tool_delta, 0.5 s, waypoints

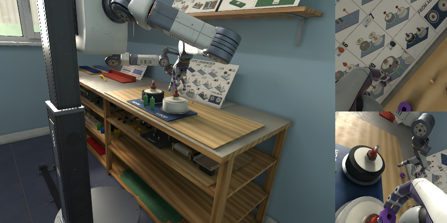R 62 230 1119, 0 100 0, -18 0 98, 23, tips 15 27 124, 24 65 125, 6 65 125, -10 42 56, -22 42 51. L 84 338 1436, 0 100 0, -91 0 -42, 96, tips 15 12 123, 24 -105 124, 6 -103 125, -10 -40 66, -22 -39 59. Base. Camera 1208, 2 33 94, 100 -5 0

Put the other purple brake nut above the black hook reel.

R500500501499497500486t502519494i499493498m499490497r500500500l501498501 L500500502500501500478t500484501i500515501m500509500r500500500l500500499 B500500500
